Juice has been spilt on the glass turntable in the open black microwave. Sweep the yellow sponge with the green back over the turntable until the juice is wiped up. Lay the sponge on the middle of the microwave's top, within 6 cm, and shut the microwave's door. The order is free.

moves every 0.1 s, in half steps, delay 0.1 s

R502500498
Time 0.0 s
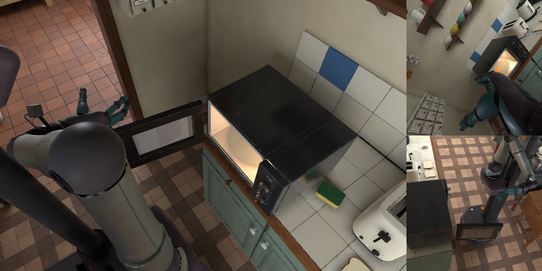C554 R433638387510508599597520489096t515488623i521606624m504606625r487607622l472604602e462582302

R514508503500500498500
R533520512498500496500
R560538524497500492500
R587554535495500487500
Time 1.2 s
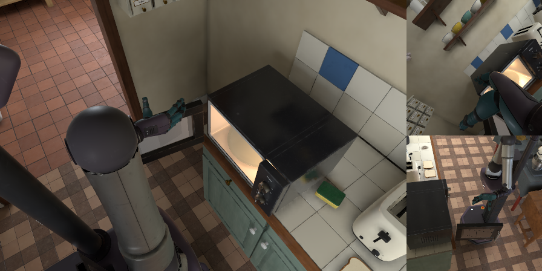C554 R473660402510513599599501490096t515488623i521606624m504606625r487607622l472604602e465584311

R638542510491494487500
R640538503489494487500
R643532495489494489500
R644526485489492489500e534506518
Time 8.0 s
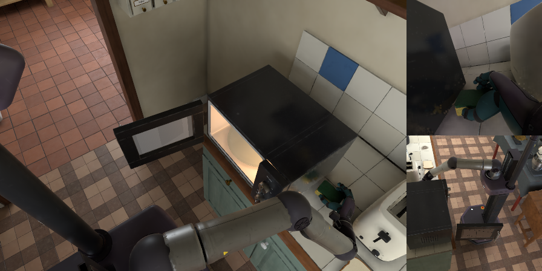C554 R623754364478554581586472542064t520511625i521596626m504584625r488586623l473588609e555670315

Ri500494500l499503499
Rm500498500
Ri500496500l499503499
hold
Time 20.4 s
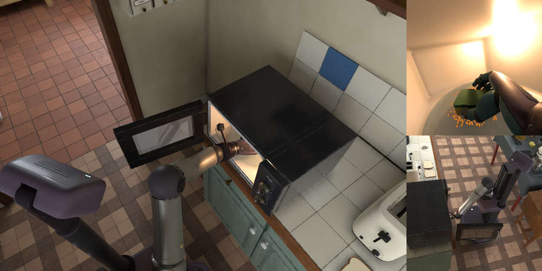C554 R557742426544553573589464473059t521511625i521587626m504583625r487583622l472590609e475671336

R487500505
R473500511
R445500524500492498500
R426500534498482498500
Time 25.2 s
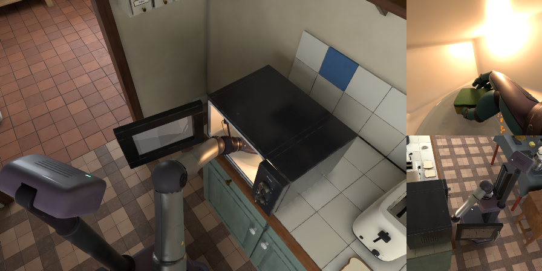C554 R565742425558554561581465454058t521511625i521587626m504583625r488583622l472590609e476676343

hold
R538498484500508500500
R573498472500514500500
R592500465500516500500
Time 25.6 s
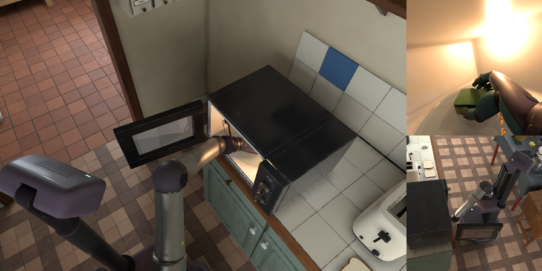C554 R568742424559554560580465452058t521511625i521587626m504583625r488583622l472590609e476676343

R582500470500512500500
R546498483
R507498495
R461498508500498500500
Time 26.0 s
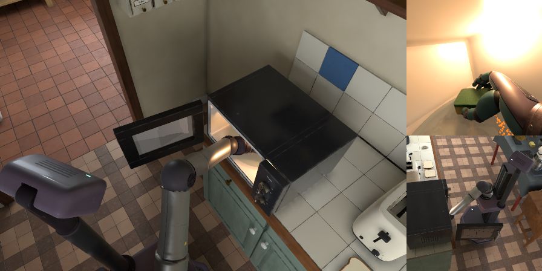C554 R580742420563554556577465447058t521511625i521587626m504583625r488583622l472590609e482678345

R426498514500494500500
R410500511502500500500
R418500497502508498500
R459500472502518498500e474498499
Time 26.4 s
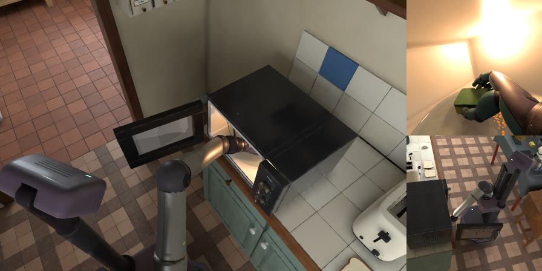C554 R569742422563554556578465447058t521511625i521587626m504583625r488583622l472590609e478676343

R501498448502522500500e490498499
R528498441500522500500
R534498447500516500500
R519500470500510500500
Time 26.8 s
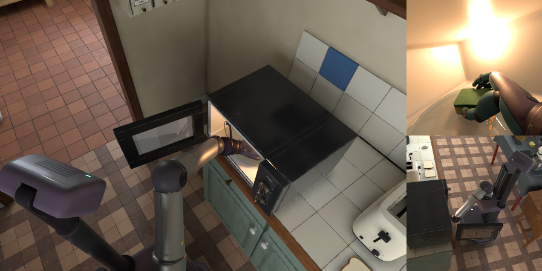C554 R568742415569553549571465439058t521511625i521587626m504583625r488583622l472590609e476676343

R503498492500504500500
R482498520500496500500
R464498538500488500500
R450500539500482500500
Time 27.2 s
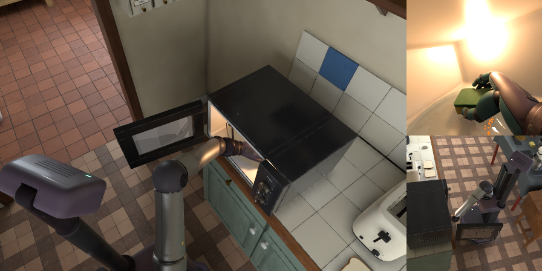C554 R569742414569553548570465438058t521511625i521587626m504583625r488583622l472590609e476676343

R445500524500482498500
R454500483500490498500
R468498444502500498500
R484498426502508500500
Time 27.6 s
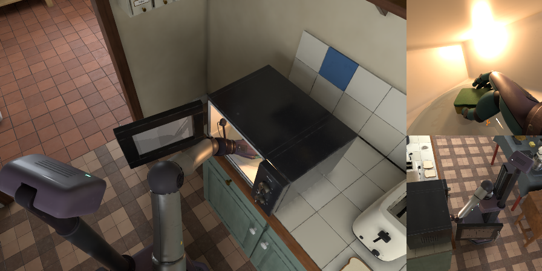C554 R560742417566553554575464444058t521511625i521587626m504583625r488583622l472590609e473675341

R493498431502510500500
hold
R499500490
R501498528500496500500
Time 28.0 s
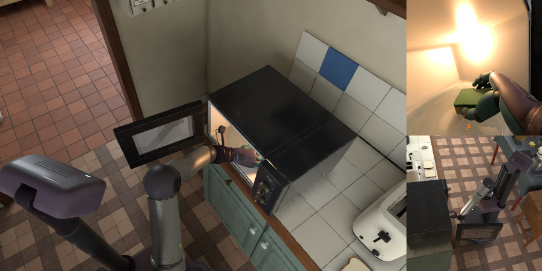C554 R559742407568552551572465440058t521511625i521587626m504583625r488583622l472590609e472671336

R500500556498488500500
R494500562498482500500e496516520
R485498551500476500500
R478498538500474498500
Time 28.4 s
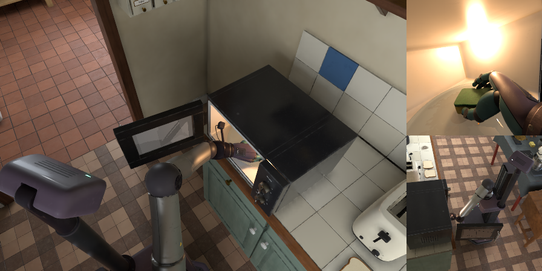C554 R559742415565553555576464445058t521512625i521587626m504583625r488583622l472590609e473673339

R473498529500474498500
R455500509500476498500
R435500491500482498500
R430498477500488500500
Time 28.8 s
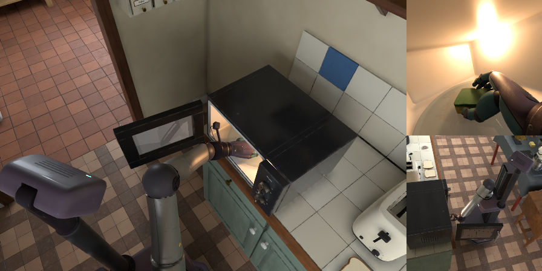C554 R553742420557552563582463456058t521512625i521587626m504583625r487583622l472590609e471672338

R437496469500494500500
R446490460
R445480450500498502500
R436474437500498502500
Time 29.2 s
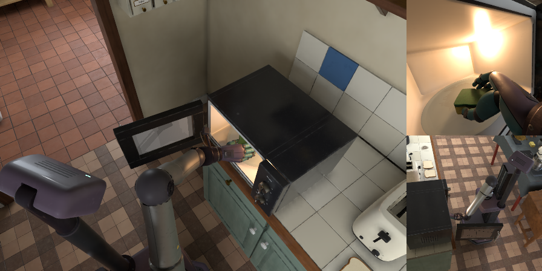C554 R543742415554552566584463460058t520511625i521587626m504583625r487583622l472590609e468668332

R425470426
R412474418
R398478415500498500500
R392482414
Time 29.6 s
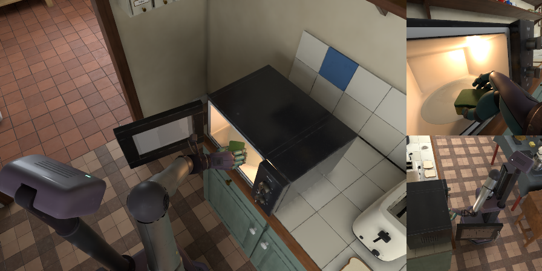C554 R530737404553553566585464461058t520511625i521587626m504583625r487583622l472590609e466662319

R394486416
R413488428
R433492445
R461494468
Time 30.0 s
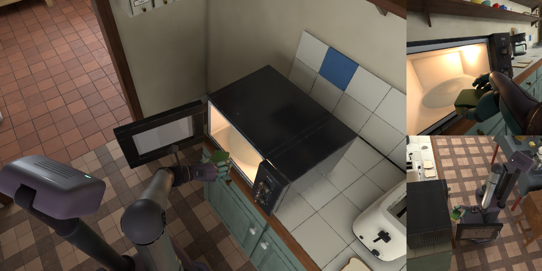C554 R514735391553553567585464461058t520511625i521587626m504583625r487583622l472590609e466658306

R482498484
hold
hold
hold
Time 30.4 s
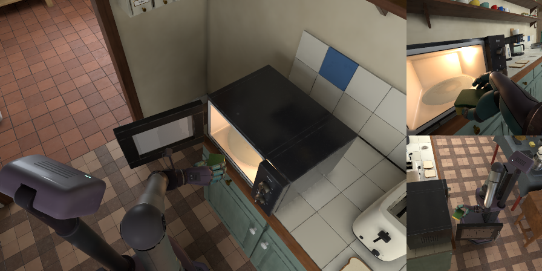C554 R511735388553553566585464461058t520511625i521587626m504583625r487583622l472590609e466657302

hold
R493478509498506502500
R485456525496510502500
R475426542496518504500
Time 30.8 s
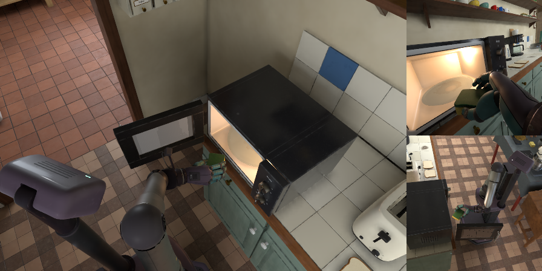C554 R510733389554554565584464460058t520511625i521587626m504583625r487583622l472590609e466657302

R468404553493522505500
R466386559491524507500e484504520
R464378559491524507500e479506528
R468372553491522507500
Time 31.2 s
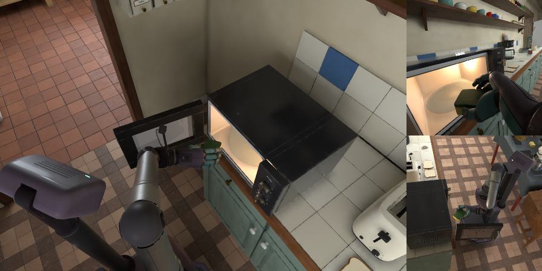C554 R505718397559558556580465452058t520511625i521587626m504583625r487583622l472590609e465657304

R471370547493522507500
R477366544493520505500
R485366543493520505500
R504368541496516504500
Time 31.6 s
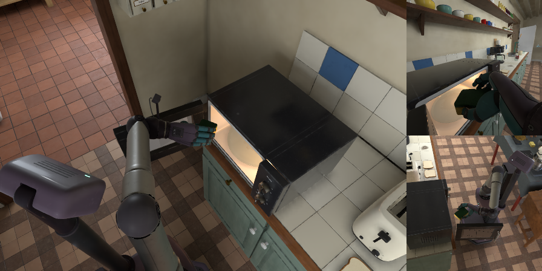C554 R501697405563563546575465444058t520511625i521587626m504583625r487583622l472590609e462659309

R526372541498512502500
R559384536
R583398533502502498500
R606416529504496496500
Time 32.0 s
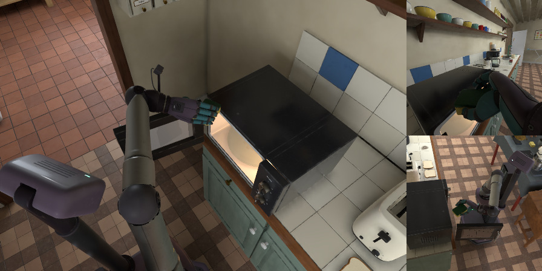C554 R506677412565565540572465439058t520511625i521587626m504583625r487583622l472590609e461662318

R618428525507492495500e522506518
R627442519507490495500
R631452514507488495500
R636466508509484495500
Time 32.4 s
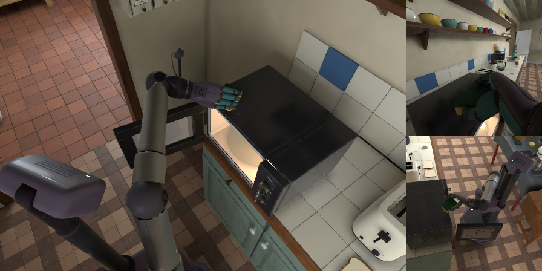C554 R525666417565562544573465441058t520511625i521587626m504583625r487583622l472590609e465663322

R639478501509482493500
R638494488511480493500
R635512476511478493500
R626540467511476495500
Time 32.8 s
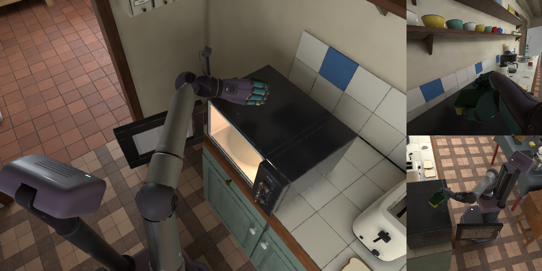C554 R547663418562558552577465447058t520511625i521587626m504583625r487583622l472590609e471662320

R612566468511476495500
R590584485
R570592505
R545584513e505510531
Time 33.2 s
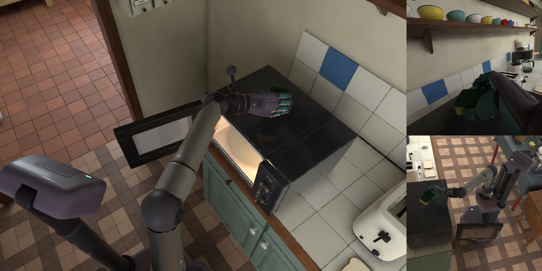C554 R565672415557554562582465454058t520511625i521587626m504583625r487583622l472590609e476659313

R525572511
R510558501
R500546498
R500530498
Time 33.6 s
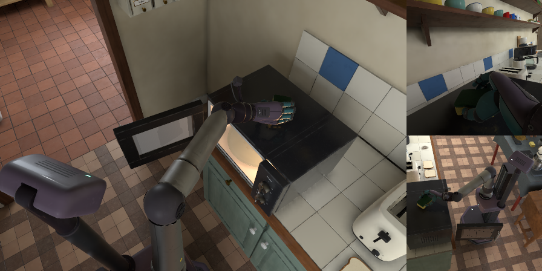C554 R569684417557554563582466455058t520511625i521587626m504583625r487583622l472590609e476661317

R498516498
hold
R498500496
hold
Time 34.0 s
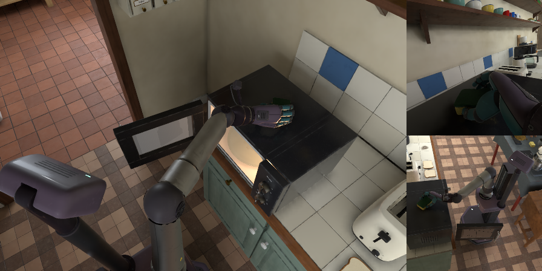C554 R569687417557554563582466455058t520511625i521587626m504583625r487583622l472590609e476661318

hold
hold
hold
R498498496
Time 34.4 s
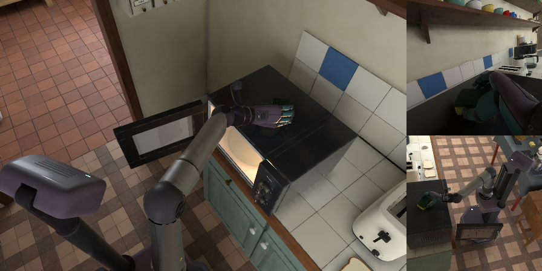C554 R569687417557554562582466455058t520511625i521587626m504583625r487583622l472590609e476661318

hold
hold
Rt494484500i500510500m500515500r500515499l501508497
Rt493472496i500517499m500529498r500526498l501517491
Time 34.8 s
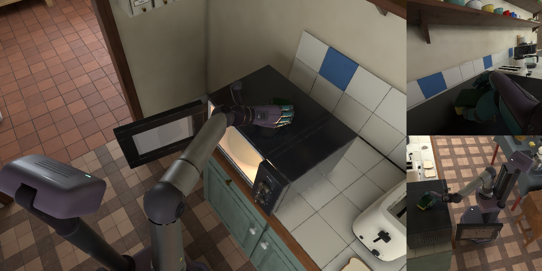C554 R569687417557554562582466455059t520511625i521587626m504584626r487584622l472590609e476661318

Rt493472494i500514499m500527498l500515493
Rt498486496i500508498m500510499r500509500l499507496
R498502498t497493498i500503499m500498501l499502499
Rt497497499m500495501
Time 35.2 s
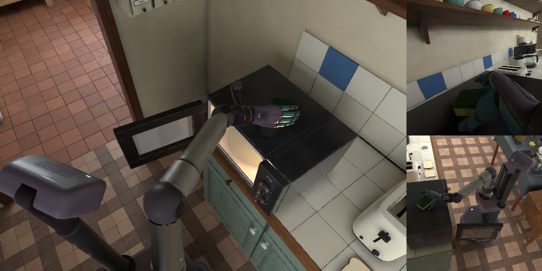C554 R569687416557554563582466455096t517486622i521603625m504610624r487608621l472604602e476661317

Rt496498499
R498498498t495499499
R498478496t495500500
R494452495t495502500
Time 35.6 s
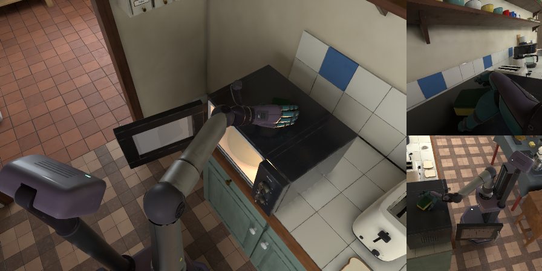C554 R569687417556554563583466455096t517486622i521603625m504606625r487607622l472605602e476661317

R478422502t497503501
R456406513498500502500t501502501
R426416530497498506500t502500501
R399436544495496510500t502500500
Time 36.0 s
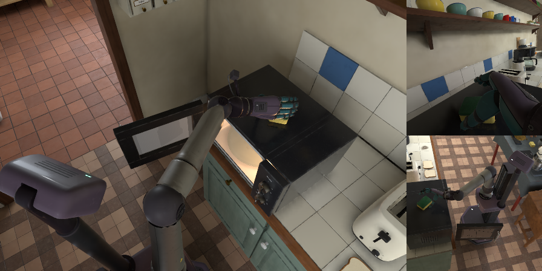C554 R565675418556554562583466455096t513488623i521603625m504606625r487607622l472605602e476660316

R380460548495494512500
R369476544495494512500t501500500
R363486538495492512500e470506513
R362492534497490512500
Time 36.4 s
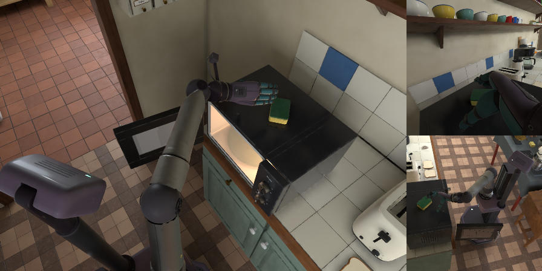C554 R546669426551560562586470458096t515488623i521603625m504606625r487607622l472605602e474661318

R360496528497488512500
R361500524497488512500
R361502522497488512500
R359504521497488512500
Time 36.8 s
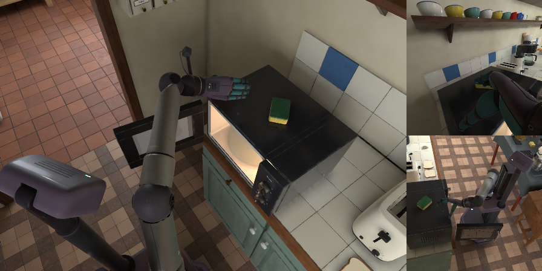C554 R523669431543564564590475464096t515488623i521604625m504606625r487607622l472605602e469661319

R359508519497488512500
R359510517497488512500
R360512513497486512500
R360512513497486512500
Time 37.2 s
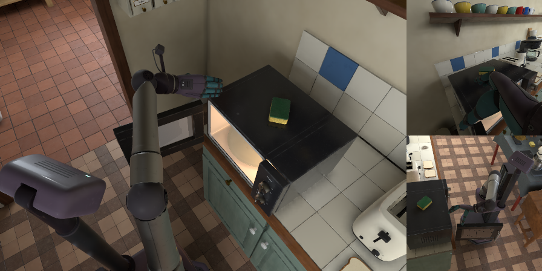C554 R500670434535568565593480471096t515488623i521604625m504606625r487607622l472605602e465662321

R360514511497486512500e462514520
R360516511497486512500e457516522
R360518509499486512500
R360520509499486512500
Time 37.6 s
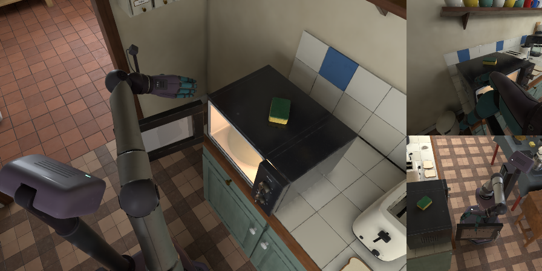C554 R476673437525571566597486478096t515488623i521604625m504606625r487607622l472605602e460664323

R360524507499486512500
R362528508499486512500
R363532506499486510500
R365536504499486510500
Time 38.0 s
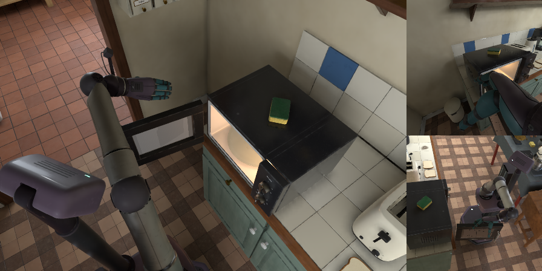C554 R453677438515573567599492486096t515488623i521604625m504606625r487607622l472605602e453668327

R369546502499486510500
R375558501499486510500
R394576499499488510500e461518506
R416588495499490508500
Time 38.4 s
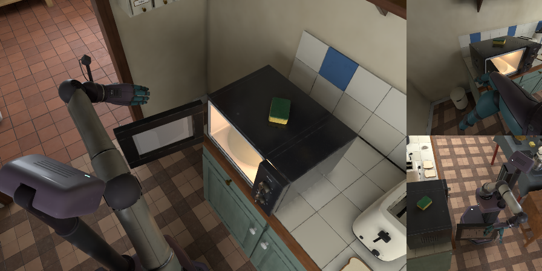C554 R431685439506574567600497494096t515488623i521604625m504606625r487607622l472605602e446672331

R450586493
R481570492
R499544494
hold
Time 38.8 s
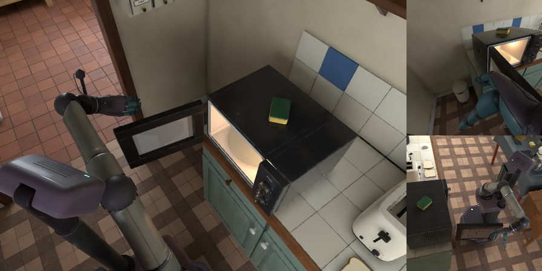C554 R423698439502574567600500497096t515488623i521604625m504606625r487607622l472605602e443672330

hold
hold
hold
hold
